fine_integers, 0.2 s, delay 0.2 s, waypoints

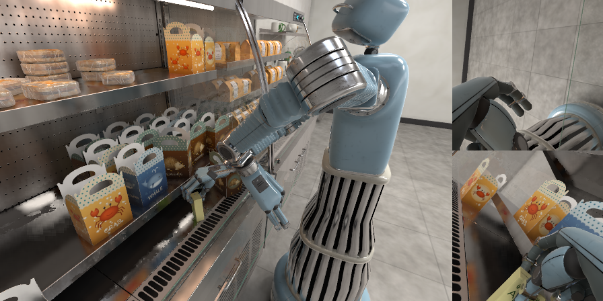R 511 316 818, 22 18 -96, 58 76 27, 30, tips 16 66 127, 25 112 127, 7 113 127, -9 62 60, -21 62 53. L 242 336 885, 19 -64 -75, 82 -31 48, 108, tips 16 -23 126, 25 -154 127, 7 -154 127, -9 -63 72, -20 -61 63. Camera 112 883 1354, 39 -81 -44, -90 -44 0
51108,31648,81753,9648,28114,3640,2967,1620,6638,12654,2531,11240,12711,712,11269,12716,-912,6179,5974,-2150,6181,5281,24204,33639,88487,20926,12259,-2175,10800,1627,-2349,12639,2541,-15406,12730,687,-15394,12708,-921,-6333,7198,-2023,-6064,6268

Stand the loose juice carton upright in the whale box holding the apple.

50532,31371,85148,9643,28116,3642,1582,1634,7230,12584,2471,10740,12618,696,10783,12616,-968,6332,5850,-2131,6281,5109,24200,33642,88484,20926,12264,-2175,10800,1635,-2297,12656,2538,-15427,12722,679,-15345,12712,-926,-6327,7194,-1987,-6001,6192
